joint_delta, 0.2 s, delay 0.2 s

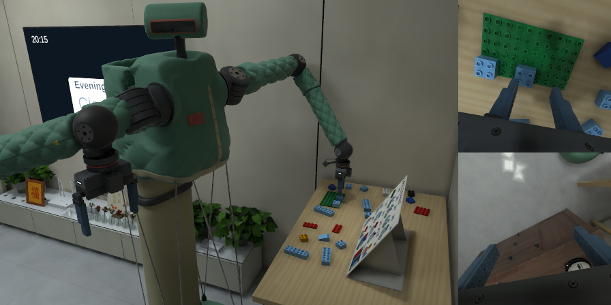R joints -57 76 75 129 95 -108 27, 440 -594 538, 0 0 -100, 0 100 0, 110. L joints 57 97 -107 107 76 -41 30, 363 733 64, 0 0 -100, -25 97 0, 46. Torso joints 848. Base. Camera 1145 -990 970, -62 70 -35, 76 65 -4

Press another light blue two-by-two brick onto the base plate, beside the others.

R502502496498500501500500 L555519456395629502344504 B500500500
